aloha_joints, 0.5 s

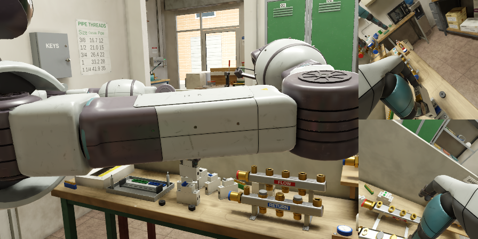R joints 113 58 -83 97 69 -71 41, 811 -331 1183, 0 -1 -100, 100 0 0, 119, tips 21 -14 152, 30 130 154, 6 130 155. L joints 106 32 -88 88 109 -60 -41, 729 -21 1053, 0 1 -100, 1 100 1, 22, tips 22 -30 153, 23 -89 154, 9 -56 79. Torso joints 503. Base. Camera -168 -745 1421, 75 64 -19, 64 -77 -5
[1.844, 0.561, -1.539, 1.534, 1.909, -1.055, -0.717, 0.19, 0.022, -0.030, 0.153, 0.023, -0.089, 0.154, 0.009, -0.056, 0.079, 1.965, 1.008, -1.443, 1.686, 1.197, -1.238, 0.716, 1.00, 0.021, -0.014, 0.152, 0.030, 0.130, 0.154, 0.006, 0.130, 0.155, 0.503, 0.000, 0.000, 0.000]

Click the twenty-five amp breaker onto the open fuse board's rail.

[1.907, 0.683, -1.630, 1.702, 1.699, -0.888, -0.249, 0.05, 0.024, -0.052, 0.147, 0.025, -0.067, 0.149, 0.009, -0.056, 0.079, 1.968, 1.008, -1.441, 1.686, 1.197, -1.240, 0.716, 1.00, 0.021, -0.014, 0.152, 0.030, 0.130, 0.154, 0.006, 0.130, 0.155, 0.502, 0.000, 0.000, 0.000]
